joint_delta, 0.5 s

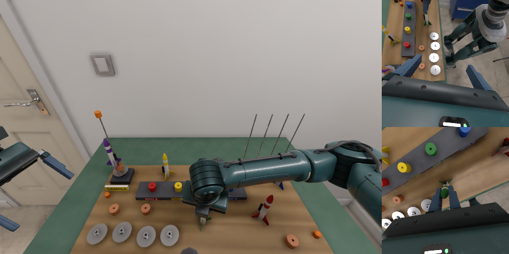R joints 75 23 -94 120 60 -94 -67, 359 -44 114, 23 -6 -97, -27 -96 -1, 16. L joints 96 92 -96 111 135 -88 92, 310 321 258, -19 -68 -70, -96 26 1, 110. Torso joints 413. Base. Head 0 35. Camera 117 -1 578, 82 -1 -57, -1 -100 0

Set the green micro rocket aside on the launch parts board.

R498500500496502503496517 B500500500
